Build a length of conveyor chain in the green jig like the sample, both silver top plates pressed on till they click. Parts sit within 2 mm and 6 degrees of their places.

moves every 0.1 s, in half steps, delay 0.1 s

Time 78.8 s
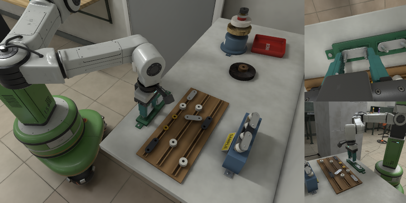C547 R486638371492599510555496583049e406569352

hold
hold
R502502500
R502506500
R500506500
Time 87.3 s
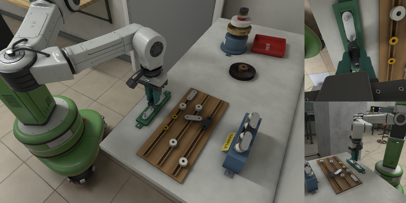C547 R492633378500600500584500445021e410572352

hold
hold
hold
R500504500
R500510500
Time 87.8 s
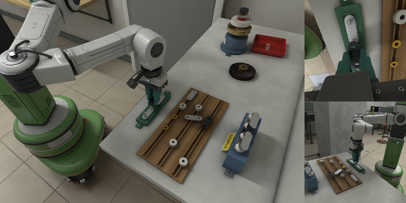C547 R492634380500600500584500445021e410574352

R500516500
R498520500
R500524500
R500526500500498500500
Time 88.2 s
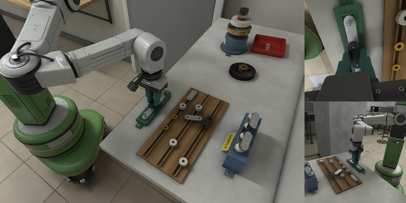C547 R492638380500600500584500445021e410575352

R500522500
R500516500500500500500
hold
hold
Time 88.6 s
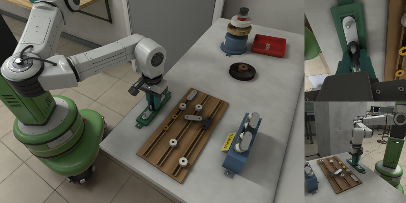C547 R492642379500600500584501446021e410578353

hold
R500500500500500500510
R500500500500500500507
hold
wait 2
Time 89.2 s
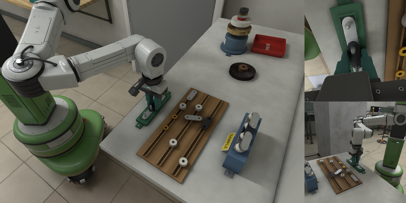C547 R492642379500600500584500446031e410579353

hold
hold
hold
R498484500
R500466500
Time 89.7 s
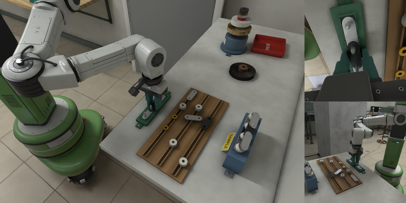C547 R492642380500600500584501446028e410579353

R501454496
R506454487
R515466460e505470495
R526480434e509474496
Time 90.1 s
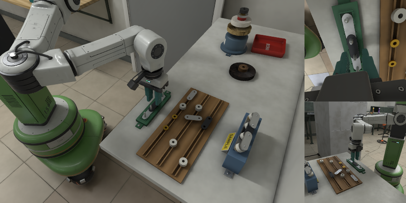C547 R494633376500600500584500446028e411572352

R534492412
R535498408
R531506417498500498500
R524512434
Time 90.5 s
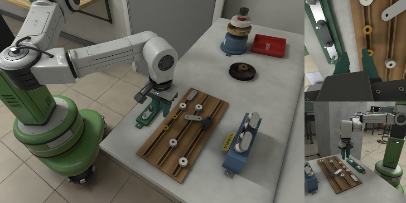C547 R500632360500600501584501445028e414571352

R515522460
R505526485
R502518500
hold
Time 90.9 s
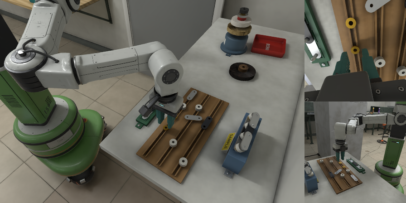C547 R503636353500600500584500446028e417573352

hold
hold
R498512500
R498526498e504508501
R500530498
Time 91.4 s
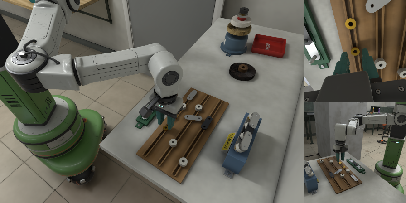C547 R503638353500600500584500446028e417574352

R500524500
hold
hold
R500500500
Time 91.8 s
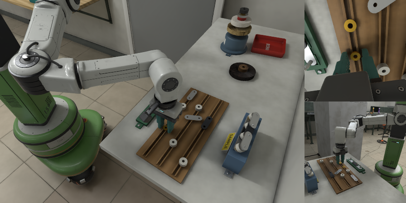C547 R503643353500600500584500446028e417576353

hold
hold
R500498500500500500472
hold
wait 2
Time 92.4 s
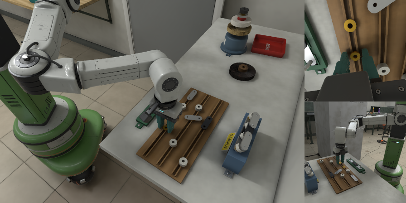C547 R503643353500600500584500446020e417576353

hold
hold
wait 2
R500484500
R500466502
